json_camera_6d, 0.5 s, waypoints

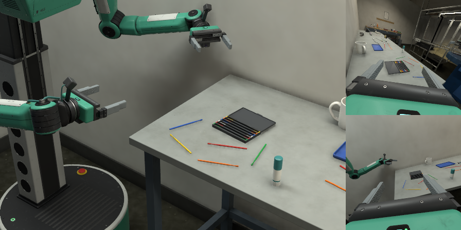R -183 -52 1630, 71 -28 64, 70 39 -60, 110. L 151 -249 2103, 29 58 -77, -96 12 -27, 110. Camera 1068, -1 -86 -52
{"right": {"position": [-0.183, -0.052, 1.630], "rotation": [0.079, -0.876, -0.475, 0.699, 0.389, -0.600], "gripper": 0.110}, "left": {"position": [0.151, -0.249, 2.103], "rotation": [0.060, -0.809, -0.585, -0.956, 0.123, -0.268], "gripper": 0.110}}

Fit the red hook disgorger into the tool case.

{"right": {"position": [-0.182, -0.038, 1.638], "rotation": [0.079, -0.876, -0.475, 0.699, 0.389, -0.600], "gripper": 0.110}, "left": {"position": [0.151, -0.235, 2.111], "rotation": [0.060, -0.809, -0.585, -0.956, 0.123, -0.268], "gripper": 0.110}}
